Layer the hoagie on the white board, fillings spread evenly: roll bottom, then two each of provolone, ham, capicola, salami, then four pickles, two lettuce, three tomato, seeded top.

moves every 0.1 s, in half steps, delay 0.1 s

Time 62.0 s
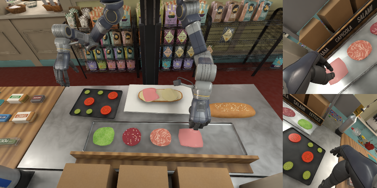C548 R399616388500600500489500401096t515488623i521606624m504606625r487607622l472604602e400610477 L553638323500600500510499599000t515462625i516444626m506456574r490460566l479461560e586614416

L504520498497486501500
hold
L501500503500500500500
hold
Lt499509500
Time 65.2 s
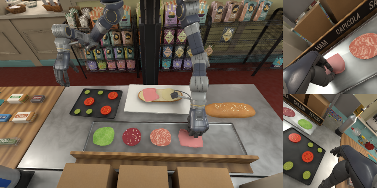C548 R399616388500600500489500401096t515488623i521606624m504606625r487607622l472604602e400610477 L554650322500600498501502600000t516463623i517445626m506456574r490460566l479461560e584618420

hold
hold
hold
Lt501492500i500506500
hold
hold
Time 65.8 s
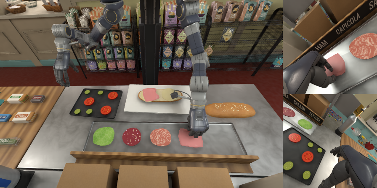C548 R399616388500600500489500401096t515488623i521606624m504606625r487607622l472604602e400610477 L554650322500600498501502600003t514469625i516446626m506456574r490460566l479461560e584618420

Lt501492499i501504499
Lt500493499
Lt500493500
Lt500492499
Lt500491499
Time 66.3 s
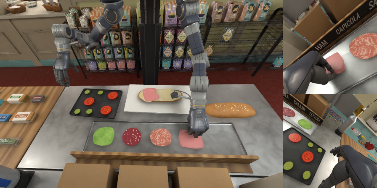C548 R399616388500600500489500401096t515488623i521606624m504606625r487607622l472604602e400610477 L554650322500600498502502600000t515464626i517449625m506456574r490460566l479461560e584618420

Lt500491498
Li500502499
Lt501488496i501507498m500500498r500500498l500500498
Lt502485495i502511496m500500497r500500497
Lm500500497l501500497
